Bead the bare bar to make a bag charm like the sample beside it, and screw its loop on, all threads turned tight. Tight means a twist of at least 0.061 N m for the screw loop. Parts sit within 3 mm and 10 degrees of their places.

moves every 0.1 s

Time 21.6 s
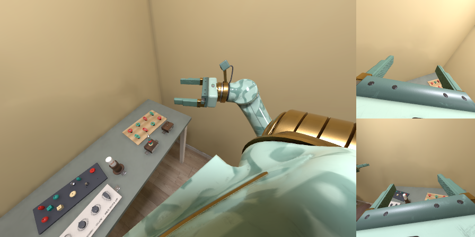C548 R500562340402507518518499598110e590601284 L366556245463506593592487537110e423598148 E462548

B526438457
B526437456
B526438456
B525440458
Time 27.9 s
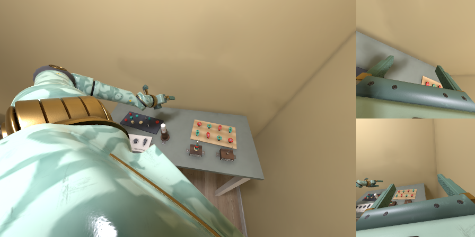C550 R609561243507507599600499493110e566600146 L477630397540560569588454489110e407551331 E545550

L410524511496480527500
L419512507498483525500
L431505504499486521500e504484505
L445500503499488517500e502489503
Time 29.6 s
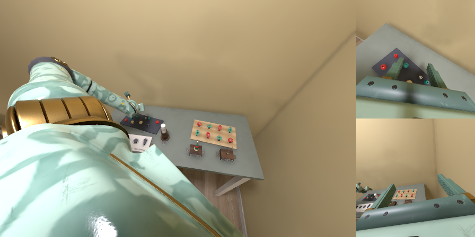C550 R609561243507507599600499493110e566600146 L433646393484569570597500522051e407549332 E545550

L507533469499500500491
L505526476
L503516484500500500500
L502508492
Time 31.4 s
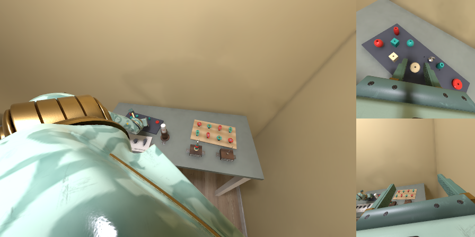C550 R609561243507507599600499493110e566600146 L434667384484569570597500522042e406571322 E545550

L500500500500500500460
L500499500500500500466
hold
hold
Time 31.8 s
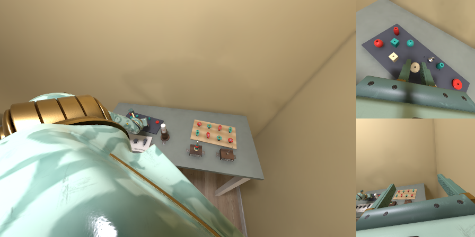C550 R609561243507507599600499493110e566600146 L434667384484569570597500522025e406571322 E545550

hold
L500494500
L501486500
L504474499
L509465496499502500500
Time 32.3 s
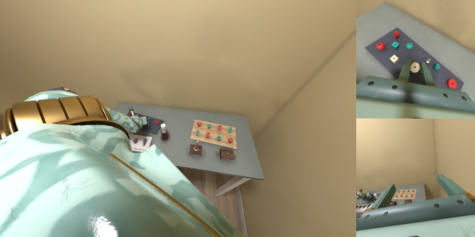C550 R609561243507507599600499493110e566600146 L435661384484569570597500522025e405565324 E545550

L520460492499505500500
L531458489500507500500
L537459488500509500500
L540460489500509500500
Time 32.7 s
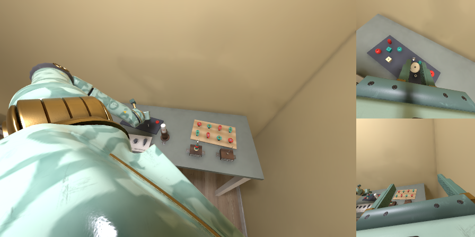C550 R609561243507507599600499493110e566600146 L446643380491570571599500513025e406549331 E545550

L543463489500510500500
L546468488500511500500
L551476488500512500500
L554484486500513499500
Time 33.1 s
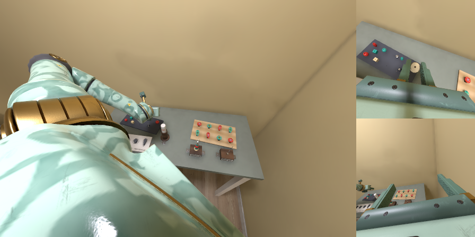C550 R609561243507507599600499493110e566600146 L466630375502570571600501497025e407547333 E545550

L555492485501513499500
L556497483501513499500
L556499481500514499500
L556500478500514499500
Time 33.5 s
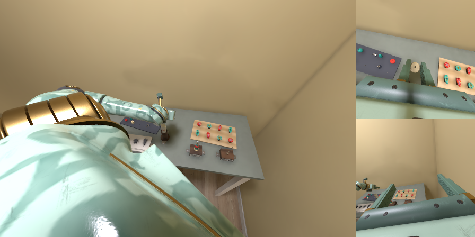C550 R609561243507507599600499493110e566600146 L490627367516570570597500478025e411571327 E545550

L554500475500514499500
L552500473500514500500
L551500470500514500500
L550500468500513499500
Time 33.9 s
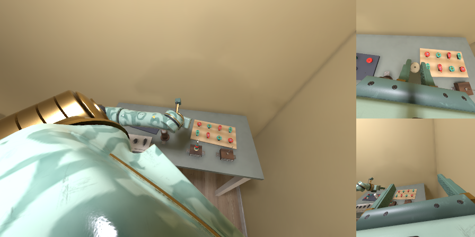C550 R609561243507507599600499493110e566600146 L515628354531570565590501456024e427591323 E545550

L548500466500513499500
L546500464500514499500
L545500463500514500500
L544500463499513500500
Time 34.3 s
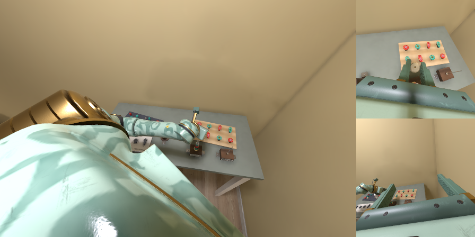C550 R609561243507507599600499493110e566600146 L533628341542569558581501441024e439598321 E545550

L544502462499513499500
L544504463500513499500
L542508466500513499500
L538511470499512500500
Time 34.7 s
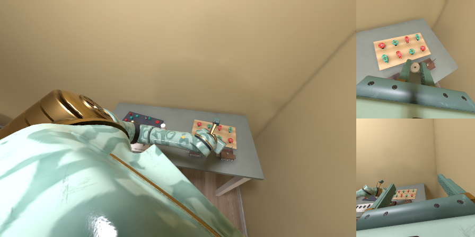C550 R609561243507507599600499493110e566600146 L552630325553569549568501427024e454604317 E545550

L528511479499508500500
L518508488500505500500
L508504494500503499500
hold
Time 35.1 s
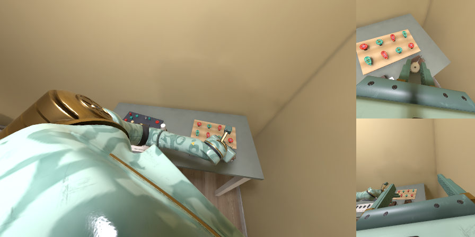C550 R609561243507507599600499493110e566600146 L561633319557569544561500421024e461605316 E545550

hold
hold
L500500501
hold
hold
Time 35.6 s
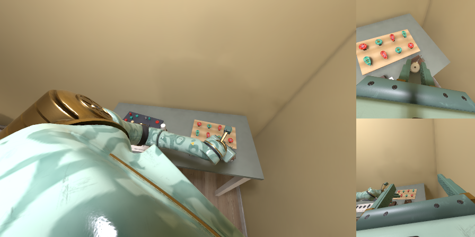C550 R609561243507507599600499493110e566600146 L561633319557569544561500421024e461605316 E545550

hold
L504500502
L509501505
L517503509
L523505512
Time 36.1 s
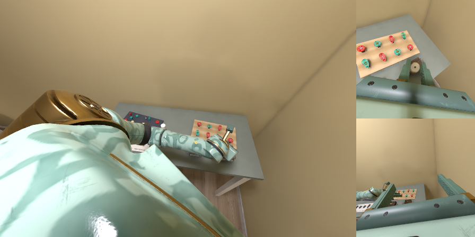C550 R609561243507507599600499493110e566600146 L565634321557569544561500421024e464605317 E545550

L526505513
L525504512
L519503510
L512502506
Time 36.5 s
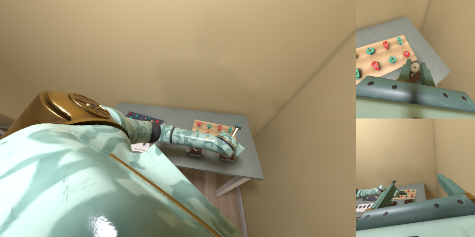C550 R609561243507507599600499493110e566600146 L575636326557569544561500421024e473603318 E545550

L505500503
hold
hold
L500500500
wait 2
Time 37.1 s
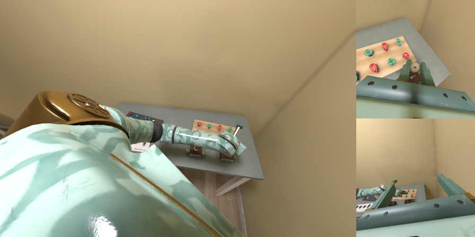C550 R609561243507507599600499493110e566600146 L577636327557569544561500421024e474602318 E545550

hold
L497500496498500503500
L494502492497500505500
L494502491496500505500
L494502492496500505500
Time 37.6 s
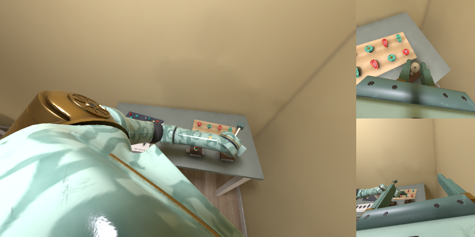C550 R609561243507507599600499493110e566600146 L575637324553574541561500421024e475603317 E545550

L496502495
L499503498
hold
hold
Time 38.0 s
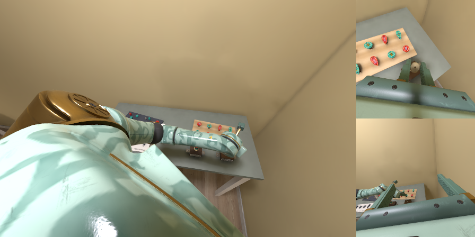C550 R609561243507507599600499493110e566600146 L574638323551576540561500421024e475603317 E545550

hold
L499503500
L499507500
L500512500
L500517500
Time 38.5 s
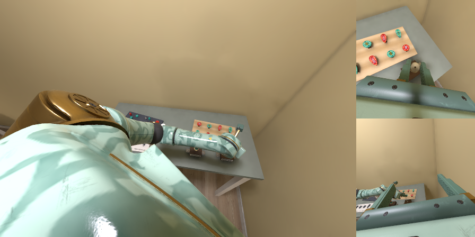C550 R609561243507507599600499493110e566600146 L574641323551576540561500421024e475603317 E545550

L500525499
L499533499
L499534500
L499531499
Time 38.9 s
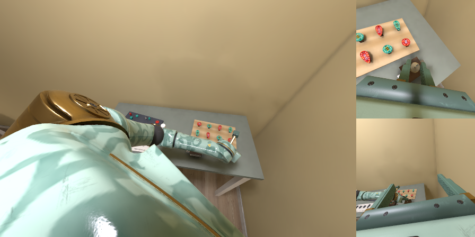C550 R609561243507507599600499493110e566600146 L574654323551576540561500421024e475604315 E545550

L499522499
L499513500500500501516
L500505500
L500501500500500500500
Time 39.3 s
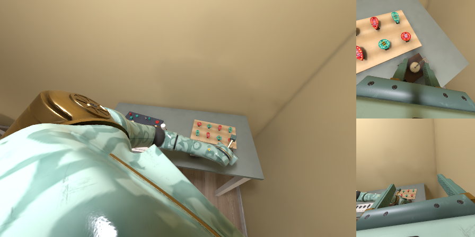C550 R609561243507507599600499493110e566600146 L574661323551576540561501421040e476605313 E545550

hold
hold
hold
hold
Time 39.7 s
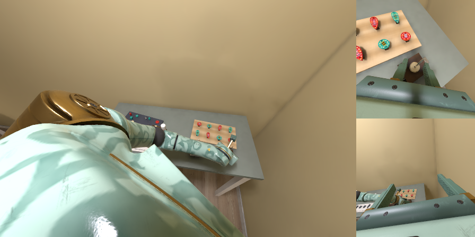C550 R609561243507507599600499493110e566600146 L574661323551576540561501421040e476605313 E545550

hold
hold
hold
L500492500
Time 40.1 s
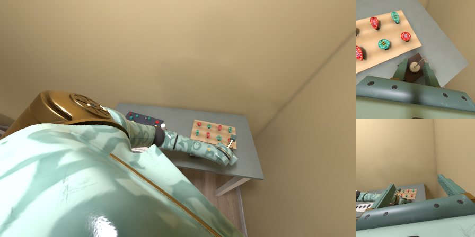C550 R609561243507507599600499493110e566600146 L574661323551576540561501421040e476605313 E545550

L501482501499500499500
L501468502
L501456502500500500500
L497449504e498497506
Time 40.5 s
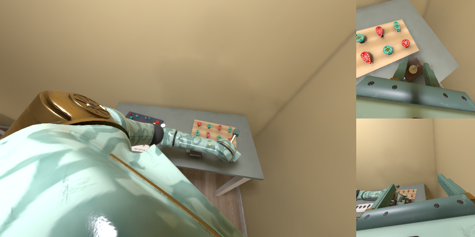C550 R609561243507507599600499493110e566600146 L574648324552576539561500421040e475603316 E545550

L490450509500498500500
L474464517501496500500
L459480525501494500500
L451493530501493499500
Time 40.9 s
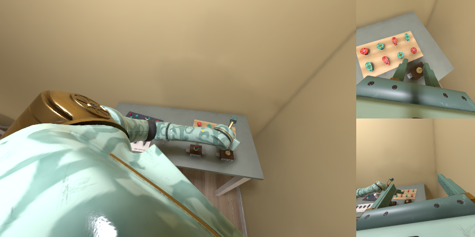C550 R609561243507507599600499493110e566600146 L564632330550576542565500424040e466602321 E545550

L450498532501493499497
L451500533501493500497
L451500533501493500500
L451500532501493499500
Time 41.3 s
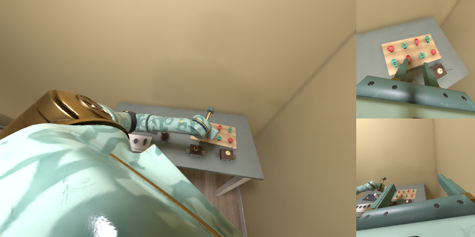C550 R609561243507507599600499493110e566600146 L543632344546575548572500431037e445596326 E545550

L451500532501493499500
L451501531501493500500
L450500530501493500500
L449500529501493500500e460466503
